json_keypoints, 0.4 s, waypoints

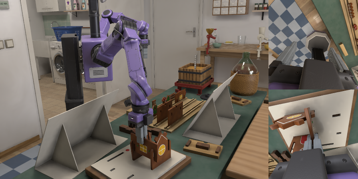R 178 -783 141, 0 0 -100, -82 -57 0, 8. L 423 164 310, 0 -1 -100, -1 -100 1, 94. Camera -14 -1664 625, 18 94 -29, 98 -20 -4
{"right": {"points": [178.2, -783.3, 260.5, 189.7, -775.0, 140.6, 166.7, -790.9, 140.5]}, "left": {"points": [423.7, 165.0, 429.6, 422.8, 107.3, 310.0, 424.2, 221.3, 309.3]}}

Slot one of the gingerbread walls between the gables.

{"right": {"points": [178.5, -783.4, 233.5, 190.2, -775.2, 113.6, 167.3, -791.1, 113.5]}, "left": {"points": [423.3, 164.5, 429.1, 422.2, 106.7, 309.4, 423.7, 220.7, 308.7]}}
